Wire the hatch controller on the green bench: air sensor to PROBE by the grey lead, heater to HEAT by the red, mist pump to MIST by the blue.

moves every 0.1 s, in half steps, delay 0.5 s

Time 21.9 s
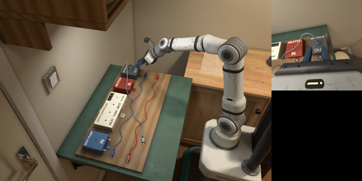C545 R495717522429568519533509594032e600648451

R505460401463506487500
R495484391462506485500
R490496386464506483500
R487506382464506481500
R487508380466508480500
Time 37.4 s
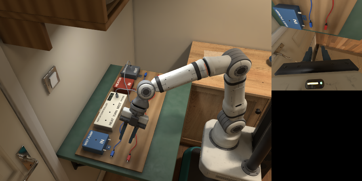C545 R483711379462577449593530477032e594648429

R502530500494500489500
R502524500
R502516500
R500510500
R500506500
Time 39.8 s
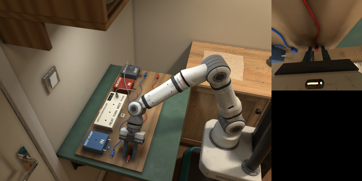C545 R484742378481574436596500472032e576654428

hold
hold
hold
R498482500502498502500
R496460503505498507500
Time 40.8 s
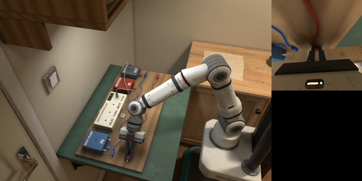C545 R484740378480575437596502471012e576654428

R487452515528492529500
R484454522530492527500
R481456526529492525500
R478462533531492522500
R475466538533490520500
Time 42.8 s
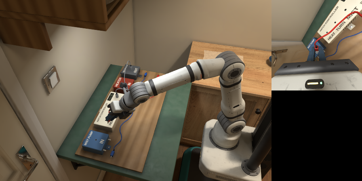C545 R461710412437577510570551550012e586650427

R489532529538496488500
R494536520536496487500
R498536511532498486500
R501530506526498487500
R503524504518498490500
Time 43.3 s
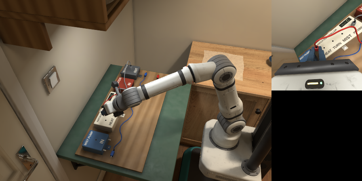C545 R455713422439573530569530566012e580652426

R502520502511500494500
R502520500
R500516500
R500510502
R500506500
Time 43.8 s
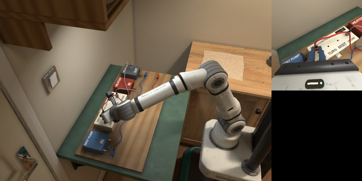C545 R454721426446568549569503573012e572657422

hold
hold
hold
hold
R502502500
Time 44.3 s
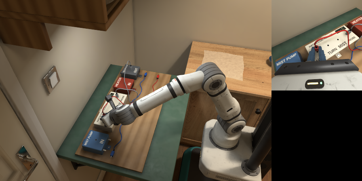C545 R454726426447568551569499573012e569658421

R504506499500500502500
R504510497498500502500
R504510497498502502500
R502510500
R500512500
R500512500
R500514498
R500516498
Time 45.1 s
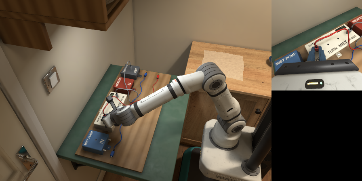C545 R454727425446567551569500573012e570658421

R500520498
R500522500
R500524500
R500522500
hold
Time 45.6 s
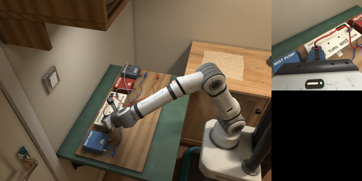C545 R454729425446567552570501572012e569658420

R500510498
R500506498
R500502498
R500498498
hold
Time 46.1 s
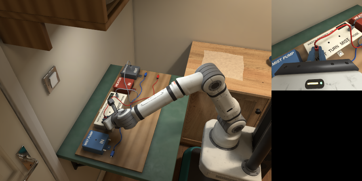C545 R454731425445566552569501572012e568658420

hold
hold
R500498498500498500520
hold
hold
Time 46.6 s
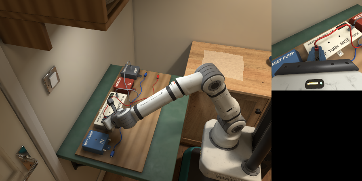C545 R454731425447567551570500572012e568659420

hold
hold
hold
hold
hold
R514484489
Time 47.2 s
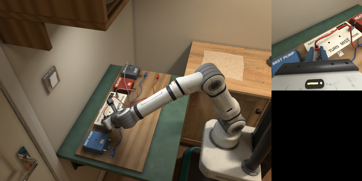C545 R454730425446567551569500572031e569658420

R528466476
R540448466503498495500
R542440463508494488500
R546432464512490477500
R549426470517486470500
R547422481518482468500
R545420489516482468500
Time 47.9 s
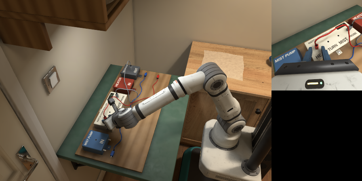C545 R457727423446567551569500572032e571657420

R546418505514482467500
R547424519514482467500
R549438543514480467500
R551456561514480467500
R550476578512480467500
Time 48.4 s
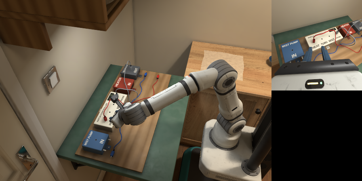C545 R469710415454571554559479578032e580653419

R546492587510480467500
R544502591510480467500
R543506592510478466500
R542506590510478466500
R543506592508478468500
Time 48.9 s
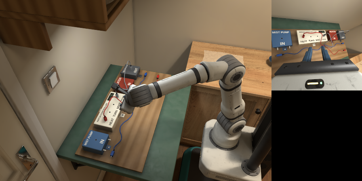C545 R483692425466575557532453582032e590649425

R543506592508478468500
R544506591508476468500
R543508592506476468500
R543506592506476468500
R543506593506478466500
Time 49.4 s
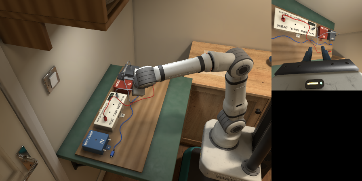C545 R493693448478578558500440580032e598647431

R543506592506476466500
R543506592504476469500
R543506592504476469500
R543506593504476467500
R543508592504476467500
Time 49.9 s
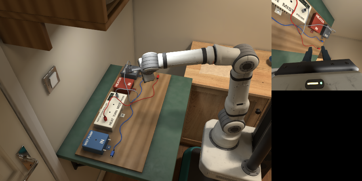C545 R504695473487579559466440573032e604646435

R542512590504478467500
R540520588504478467500
R536540579502478467500
R531560565502476467500
R523578542500476467500
